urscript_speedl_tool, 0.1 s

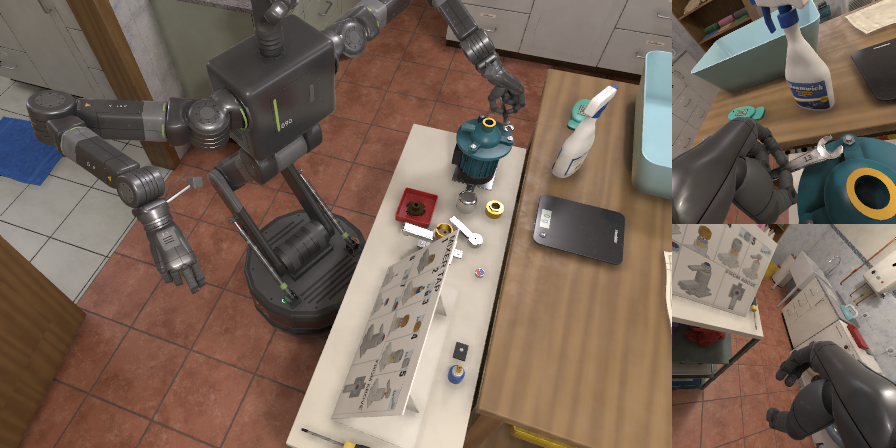R -352 930 513, -1 99 -15, 56 -12 -82, 35, tips 15 22 125, 24 72 126, 6 72 125, -10 40 66, -21 39 60. L 441 1006 1065, 0 97 -22, -100 0 1, 2, tips 18 -34 107, 18 -57 109, 7 -45 63, -10 -43 56, -22 -42 51. Base. Camera 1976, -3 82 57, 100 4 0

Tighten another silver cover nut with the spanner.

speedl(in_tool([0.000, 0.000, 0.000, 0.00, 0.00, 0.00]), a=5) # right
rq_move(160) # right
set_thumb([0.000, 0.000, 0.000]) # right
set_index([0.000, 0.000, 0.000]) # right
set_middle([0.000, 0.000, 0.000]) # right
set_ring([0.000, 0.000, 0.000]) # right
set_little([0.000, 0.000, 0.000]) # right
speedl(in_tool([0.021, 0.031, 0.052, -0.09, -0.04, -0.39]), a=5) # left
rq_move(255) # left
set_thumb([0.000, 0.000, 0.000]) # left
set_index([0.000, 0.000, 0.000]) # left
set_middle([0.000, 0.000, 0.000]) # left
set_ring([0.000, 0.000, 0.000]) # left
set_little([0.000, 0.000, 0.000]) # left
set_base([0.000, 0.000, 0.00])
